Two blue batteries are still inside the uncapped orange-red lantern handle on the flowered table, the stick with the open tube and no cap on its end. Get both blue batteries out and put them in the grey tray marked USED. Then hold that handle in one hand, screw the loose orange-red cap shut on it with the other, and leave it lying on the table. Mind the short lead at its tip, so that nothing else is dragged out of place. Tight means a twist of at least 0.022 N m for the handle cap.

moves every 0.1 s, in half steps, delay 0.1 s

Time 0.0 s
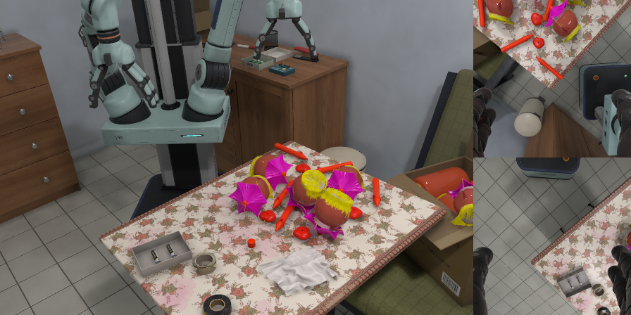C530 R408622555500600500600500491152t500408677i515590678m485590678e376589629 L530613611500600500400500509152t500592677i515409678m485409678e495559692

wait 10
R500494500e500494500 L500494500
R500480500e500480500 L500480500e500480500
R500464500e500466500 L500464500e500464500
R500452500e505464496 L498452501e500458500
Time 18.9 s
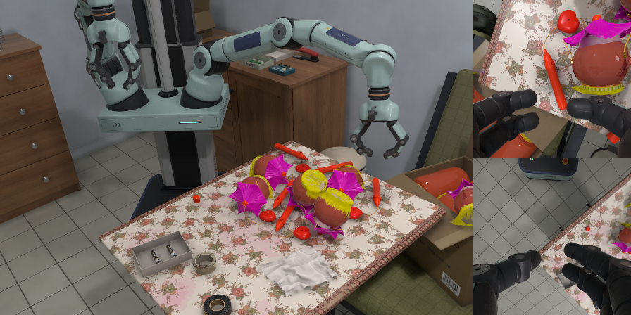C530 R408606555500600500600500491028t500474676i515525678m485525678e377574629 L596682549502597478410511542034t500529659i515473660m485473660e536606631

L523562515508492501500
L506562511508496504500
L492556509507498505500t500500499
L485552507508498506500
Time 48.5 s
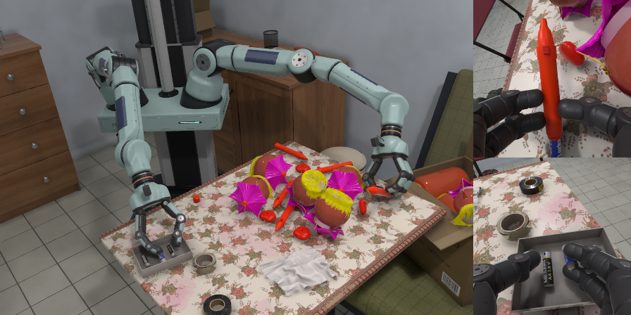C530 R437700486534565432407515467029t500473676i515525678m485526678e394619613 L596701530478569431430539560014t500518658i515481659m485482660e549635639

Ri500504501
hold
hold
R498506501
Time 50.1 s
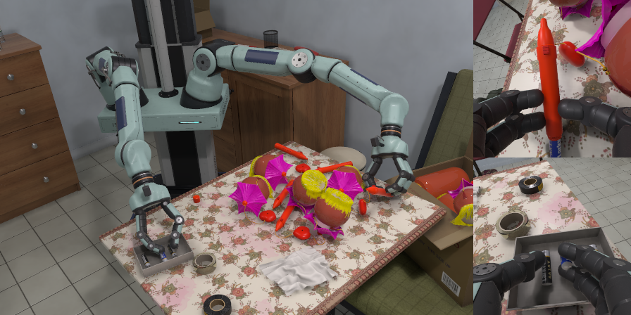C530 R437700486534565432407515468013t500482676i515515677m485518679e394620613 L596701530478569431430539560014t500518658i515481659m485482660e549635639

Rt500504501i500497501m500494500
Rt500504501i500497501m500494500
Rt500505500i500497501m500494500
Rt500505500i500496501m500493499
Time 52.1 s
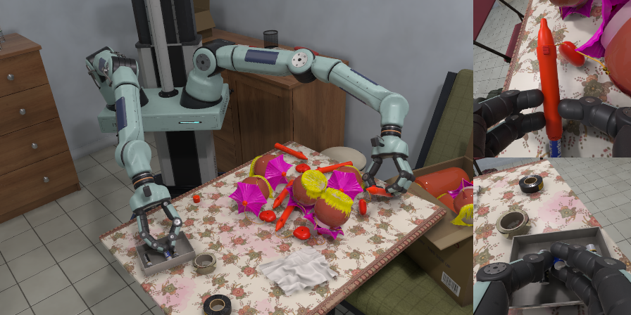C530 R437701486534565433407515467000t500491676i515507677m485509678e394620612 L596701530478569431430539560014t500518658i515481659m485482660e549635639

R500510500t500502500
R500514500
R500516500
R500518500t500502499
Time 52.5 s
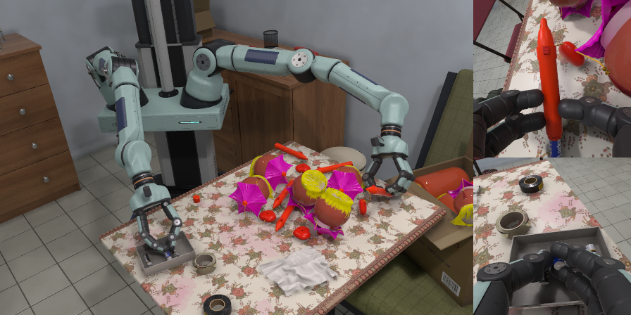C530 R437701486534565432407515467000t500491677i515506677m485509679e394620612 L596701530478569431430539560014t500518658i515481659m485482660e549635639

R500522500
hold
hold
R501522502
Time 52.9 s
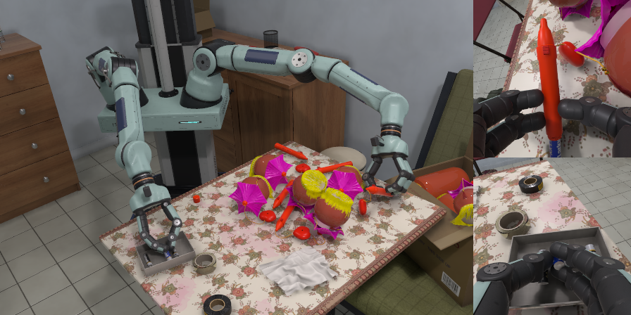C530 R437701486534565432407515467000t500491677i515506677m485509678e394620612 L596701530478569431430539560014t500518658i515481659m485482660e549635639

hold
R505522503
R509522505
R512520505
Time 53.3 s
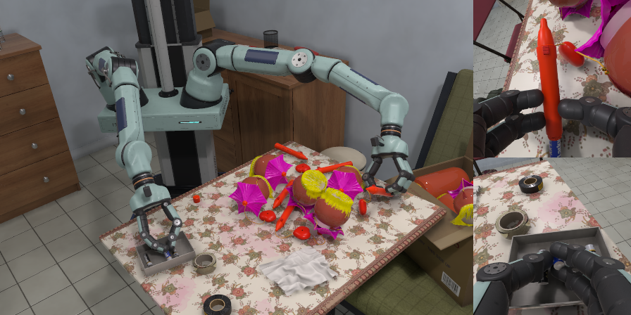C530 R437701486534565432407514467000t500491677i515506677m485509678e394620613 L596701530478569431430539560014t500518658i515481659m485482660e549635639

R512520505
R511520504
hold
hold
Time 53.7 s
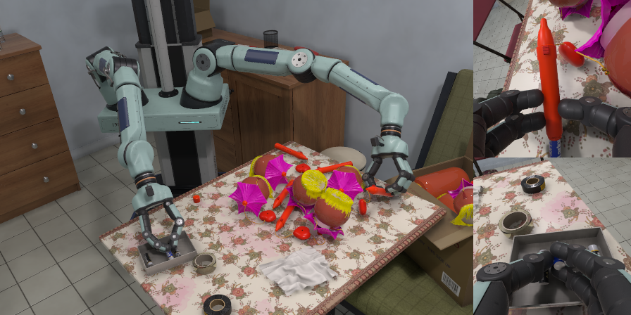C530 R439701487534565432407515467000t500491676i515506677m485509678e395621613 L596701530478569431430539560014t500518658i515481659m485482660e549635639

hold
hold
hold
hold
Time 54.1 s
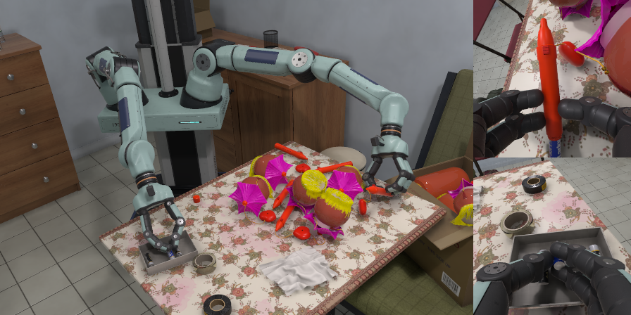C530 R439701487534565432407515467000t500491676i515506677m485509678e395621613 L596701530478569431430539560014t500518658i515481659m485482660e549635640

R501520502
hold
hold
hold
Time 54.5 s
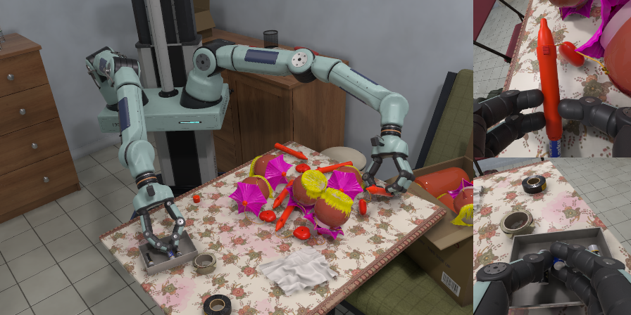C530 R439701487534565432407515467000t500491676i515506677m485509678e395621613 L596701530478569431430539560014t500518658i515481659m485482660e549635639

hold
hold
R501508502
R501496502t500501500i500502501m500498500
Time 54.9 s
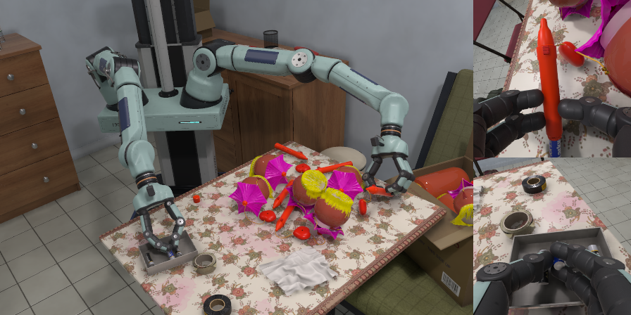C530 R439701487534565432407515467000t500491676i515506677m485509678e395620613 L596701530478569431430539560014t500518658i515481659m485482660e549635639

R501484502t500493501i500510502m500506501
R500476500t500480501i500518501m500518500
R502480499t500467500i500533500m500524499
R503492500i500529499m500529498 L500500500
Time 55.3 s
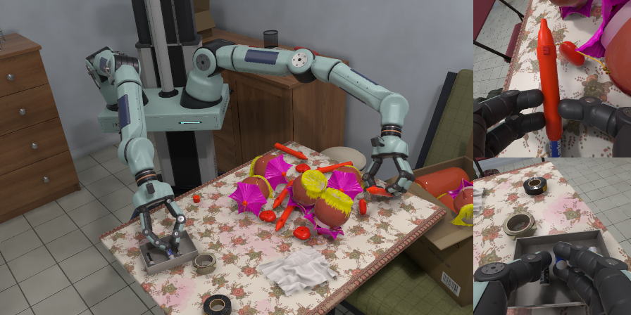C530 R440698487534565433407515467016t500480678i515517679m485519679e396618614 L596701530478569431430539560014t500518658i515481659m485482660e549635640

R504496502t500482499i500525499m500524498
R504498502i500518498m500519498
R506498501m500512499
R506500501i500506499
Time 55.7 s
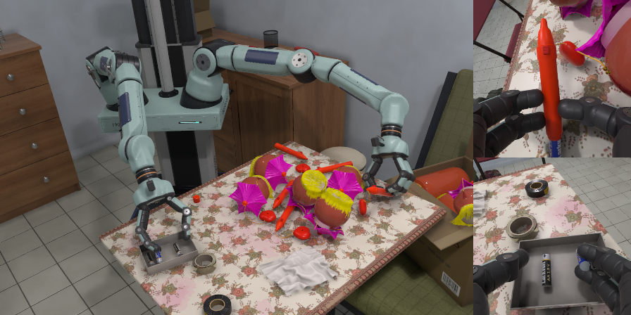C530 R441697487534565433407516468068t500456677i515547677m485547677e397618614 L596701530478569431430539560014t500518658i515481659m485482660e549635639

R504498502i500502500m500502500
R504498502i500499501m500499501
R506498501i500497501m500497501
R506500501i500495501m500496501
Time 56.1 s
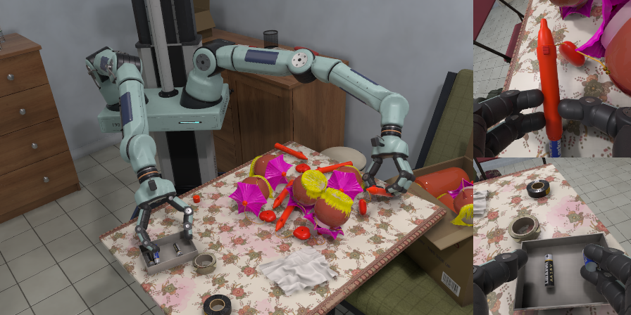C530 R442697488534565433407516467072t500456677i515551677m485550677e397618615 L596701530478569431430539560014t500518658i515481659m485482660e549635639

R505500503i500494500m500495501
R505500503i500494500m500495501
R507498502i500495500
Ri500495500m500497500
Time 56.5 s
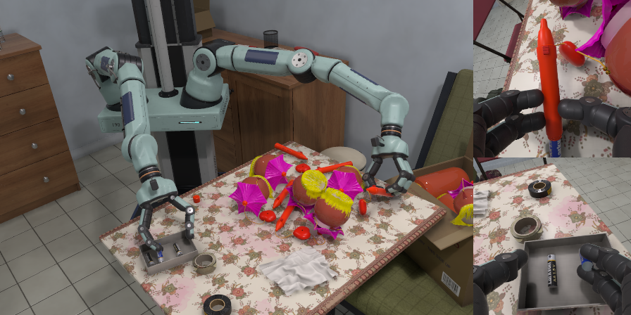C530 R443697488534565433407516468066t500456677i515545678m485544678e398619615 L596701530478569431430539560014t500518658i515481659m485482660e549635639

R504498502m500498500
R504498502
R507498502
R507500502
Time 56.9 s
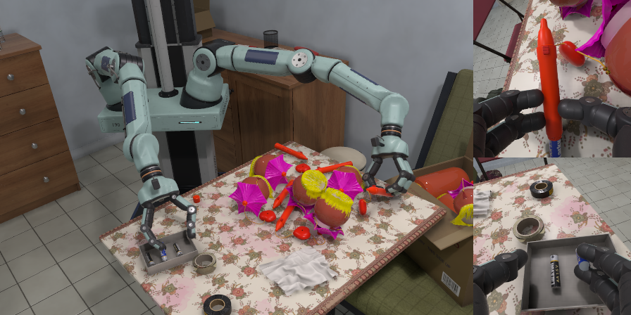C530 R444697488534565433407516467063t500456677i515542678m485542678e399619615 L596701530478569431430539560014t500518658i515481659m485482660e549635639

R506500501
R504500502
R504500502m500501500
R504502502497498503500
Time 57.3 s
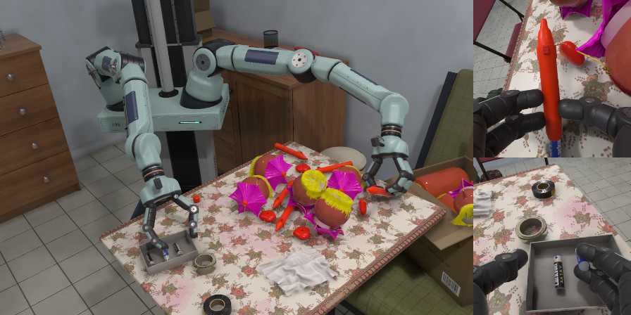C530 R445697489534565433407516467063t500456677i515542678m485541678e400619616 L596701530478569431430539560014t500518658i515481660m485482660e549635639

R504508505494494508500i500499500
R501514507490490513500i500499500
R501516507487488516500i500500501m500502500
R501518507487488516500i500501500
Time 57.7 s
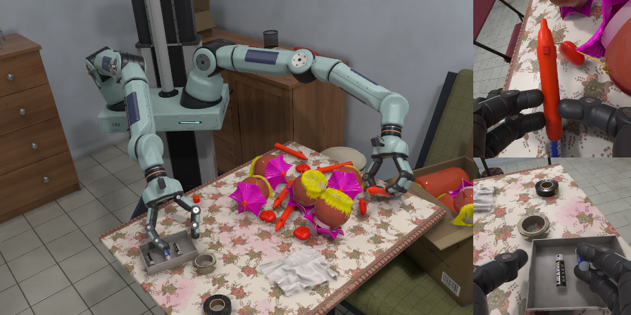C530 R446699490533564431408507462063t500456677i515542678m485542678e399618616 L596701530478569431430539560014t500518658i515481659m485482660e549635639

R501514507489490512500
R501510504492492509500
hold
hold
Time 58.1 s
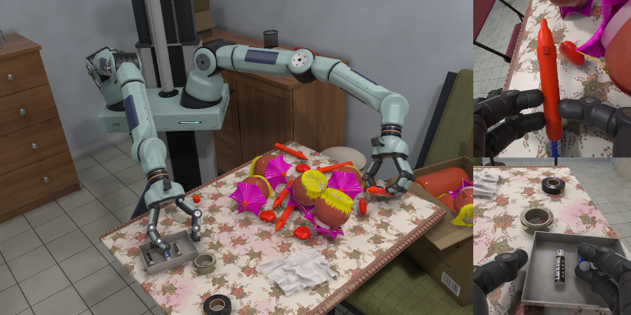C530 R446701491533562429410496456064t500456677i515543678m485543678e397617614 L596701530478569431430539560014t500518658i515481659m485482660e549635639

hold
hold
hold
hold
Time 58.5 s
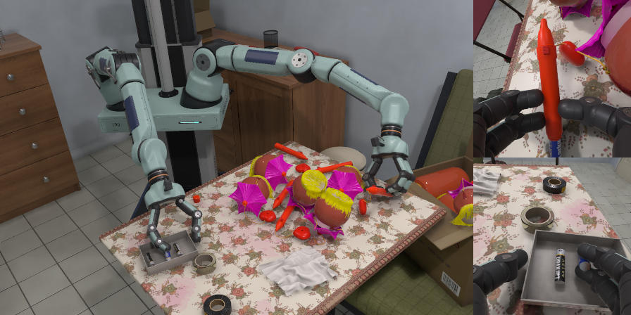C530 R446701491533562429410496456064t500456677i515543678m485543678e397617614 L596701530478569431430539560014t500518658i515481660m485482660e549635639

hold
hold
Rm500500501
R498502501
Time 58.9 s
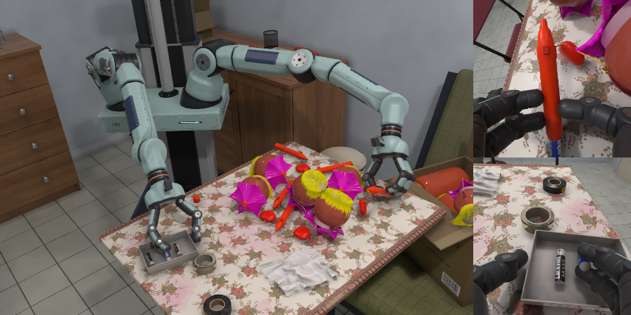C530 R446701491533562429410496456064t500456677i515543678m485543678e397617614 L596701530478569431430539560014t500518658i515481660m485482660e549635639

R498506501
R500510500
R500514500
R500518500 L499500498
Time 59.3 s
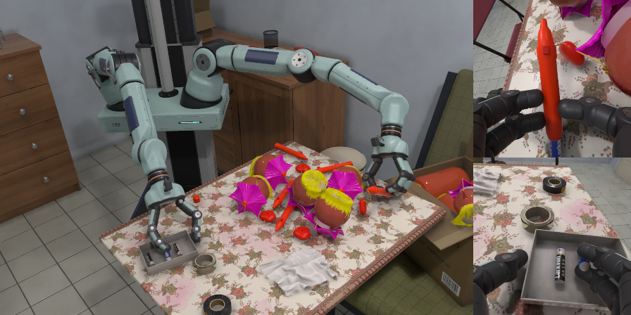C530 R446702491533561428410496456064t500456677i515542678m485543679e396617614 L596701530478569431430539560014t500518658i515481659m485482660e549635639

R500522500m500499500
R500526500 Lt500490495i500510495
R500526500
Rt500502500i500499500m500498500
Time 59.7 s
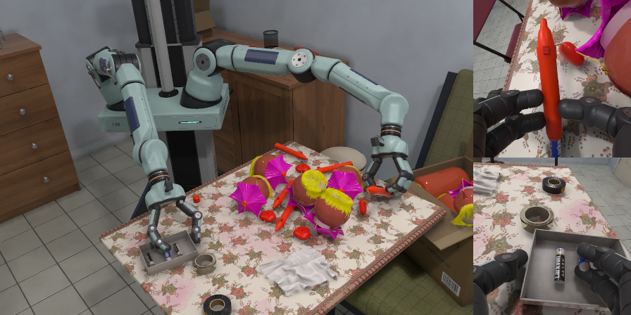C530 R446702491532561427410494456064t500456677i515542678m485542678e396618614 L596701530478569431430539560014t500518658i515481659m485482660e549635639

Rt500506500i500495501m500495501
Rt500509500i500492501m500492501
Rt500500499i500490501m500489501
Rt500499499i500489500m500488500
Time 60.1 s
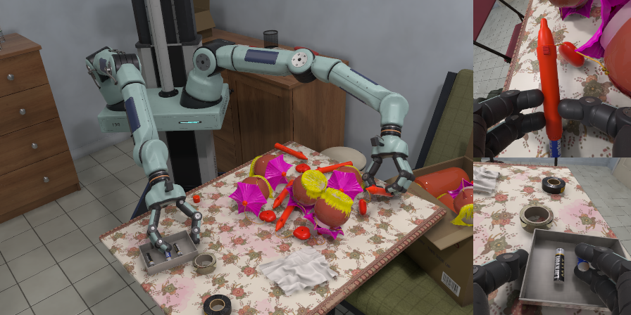C530 R446702491531561427410493456058t500459677i515537678m485542678e397618614 L596701530478569431430539560014t500518658i515481659m485482660e549635639

R501526502i500489500
Ri500489500m500487500
R504526502506498495500t500501500i500489500
Ri500495500m500492500
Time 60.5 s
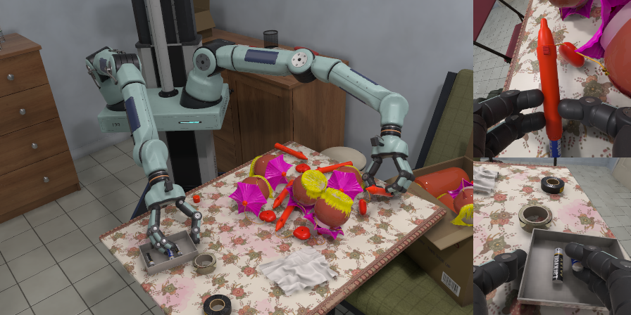C530 R445702490531561427410493456053t500455677i515523678m485539678e397618614 L596701530478569431430539560014t500518658i515481659m485482660e549635639

Rt500501500i500494500m500500499
Rt500503500i500499499m500497499
R503526503t500506499i500497498m500494499
Rt500506499m500492500
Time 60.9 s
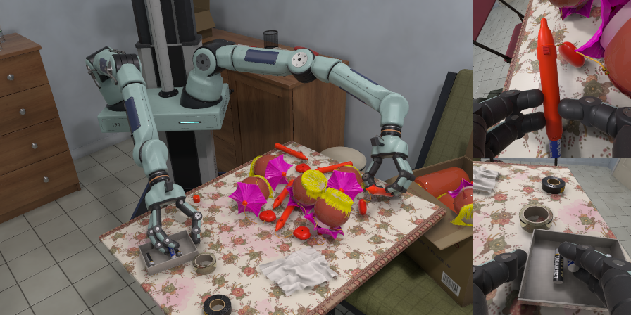C530 R446702490531561427411493456050t500456677i515517678m485540677e397618614 L596701530478569431430539560014t500518658i515481659m485482660e549635639

hold
hold
R503524503
hold
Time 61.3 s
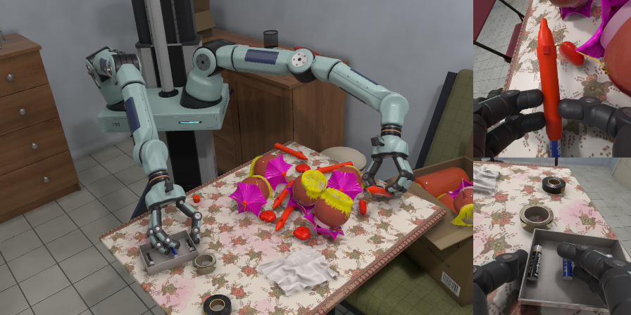C530 R446702490531561427411493456048t500458676i515515676m485540678e397618614 L596701530478569431430539560014t500518658i515481659m485482660e549635639

hold
L500502500
hold
R500524503 L500502500502500499500
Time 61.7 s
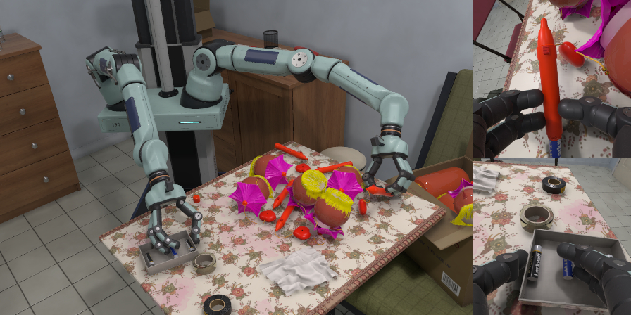C530 R446702490531561427411493456048t500458676i515515676m485540678e397618614 L596701530478569431430539560014t500518658i515481659m485482660e549635640

R494524502 L499504498505502496500
R491524502 L497508497510506490500
R488524502 L495512497516510482500
R486526502 L493506498521508478500
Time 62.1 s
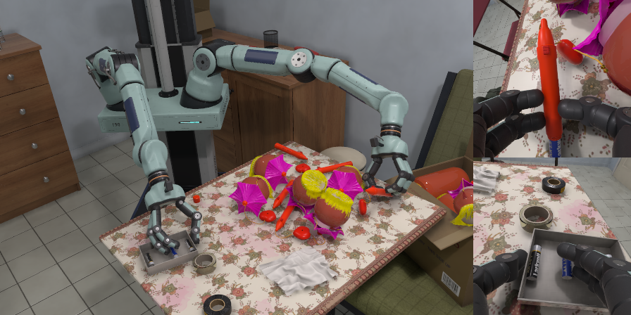C530 R445702490532561427411493455048t500457676i515515676m485539678e395617614 L596702530480573435434540564014t500518658i515481660m485482660e547634637

R483526501 L500494503522502476500
R484526503i500502501m500495500 L506480511522494476500
Rt500504500i500512502m500499500 L511466517521484478500
R491524502t500502500i500523502m500503501 L517456520521478478500
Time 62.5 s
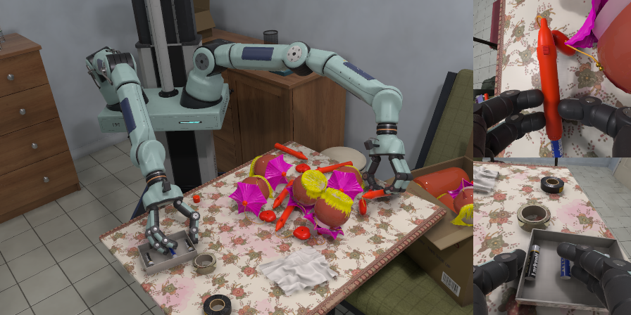C530 R444702490532560427411493455049t500455676i515516677m485538678e393616613 L597700532494585447440540570014t500518658i515481659m485482660e544620636

Rt500501500i500524501m500505501 L515452518522476479500
R493516501i500518500m500506501 L513452518523476478500
R491506502m500506501 L513452518525476480500
R491490502t500502500m500507501 L513450515524476482500
